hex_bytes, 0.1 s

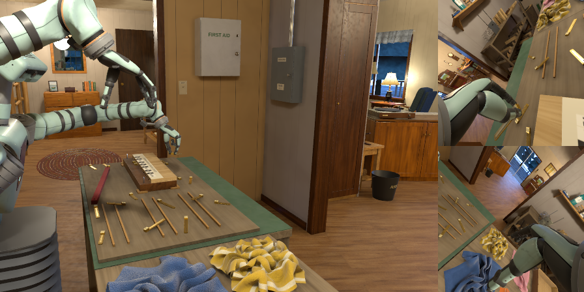R -195 85 753, 0 100 0, 92 0 40, 81, tips 13 -10 103, 18 89 104, 3 90 105. L -188 355 1408, 0 100 0, -97 0 25, 1, tips 13 -30 105, 13 -50 105, 5 -38 53. Base. Camera 506, 0 23 97, 100 -1 0

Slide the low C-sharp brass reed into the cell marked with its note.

7F47FF8048008008000008008008008008008008008008007EE8577EB7FC7FE839FFF7FA80C8067FE8107FB800800800800800800
